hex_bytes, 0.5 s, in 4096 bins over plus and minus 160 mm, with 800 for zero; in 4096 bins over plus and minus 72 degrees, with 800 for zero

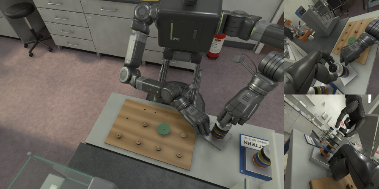R 229 690 327, 38 77 -51, 47 -63 -62, 0, tips 21 44 80, 17 48 124, 6 43 74, -10 40 66, -22 39 60. L 275 562 324, 1 100 0, 80 -1 59, 38, tips 15 -20 125, 24 -73 126, 7 -74 126, -10 -41 62, -22 -39 56. Base. Camera 1513, -4 78 62, 100 5 0

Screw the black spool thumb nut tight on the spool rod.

8027FE7FA800800800FFF8008008007F482E8168008008008008008008008008008067F97FE7F78131CEA5A7FE7D28007F38348008008278008017FF82F80B80080C800800800
